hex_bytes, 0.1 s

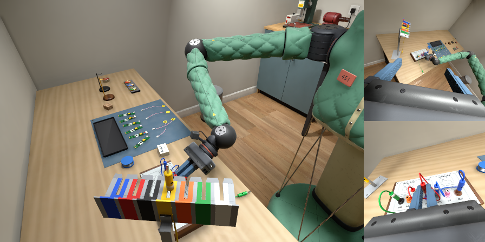R -48 573 487, -78 44 -45, -50 0 87, 11. L 367 86 215, -77 54 35, 27 -22 94, 110. Camera 1453, -4 58 82, 100 6 0

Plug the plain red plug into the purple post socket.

7F0802804800800800FF9800800800800800800000
